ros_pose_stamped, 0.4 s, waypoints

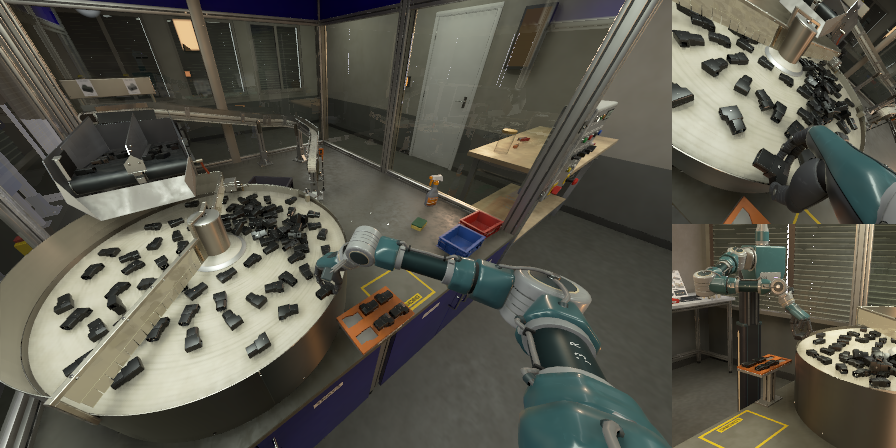R 552 -112 996, -7 0 -100, 84 54 -6, 31, tips 15 24 124, 24 70 125, 6 70 125, -10 43 56, -22 42 51. Base. Camera 139 -26 1537, 78 -20 -60, -25 -97 0
pose: {position: {x: 0.5518, y: -0.1116, z: 0.9956}, orientation: {x: -0.480, y: -0.877, z: 0.018, w: 0.032}}
gripper: {position: 0.0306}
thumb: {thumb_x: 0.0150, thumb_y: 0.0240, thumb_z: 0.1243}
index: {index_x: 0.0235, index_y: 0.0696, index_z: 0.1251}
middle: {middle_x: 0.0060, middle_y: 0.0696, middle_z: 0.1248}
ring: {ring_x: -0.0097, ring_y: 0.0426, ring_z: 0.0557}
little: {little_x: -0.0219, little_y: 0.0416, little_z: 0.0508}
base: {forward: 0.0000, left: 0.0000, turn_left: 0.000}

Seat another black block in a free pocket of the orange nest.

pose: {position: {x: 0.4701, y: -0.1863, z: 0.9748}, orientation: {x: -0.557, y: -0.828, z: 0.026, w: 0.054}}
gripper: {position: 0.0160}
thumb: {thumb_x: 0.0161, thumb_y: 0.0405, thumb_z: 0.1204}
index: {index_x: 0.0225, index_y: 0.0604, index_z: 0.1227}
middle: {middle_x: 0.0057, middle_y: 0.0625, middle_z: 0.1227}
ring: {ring_x: -0.0099, ring_y: 0.0420, ring_z: 0.0560}
little: {little_x: -0.0215, little_y: 0.0416, little_z: 0.0508}
base: {forward: -0.0001, left: 0.0000, turn_left: 0.000}
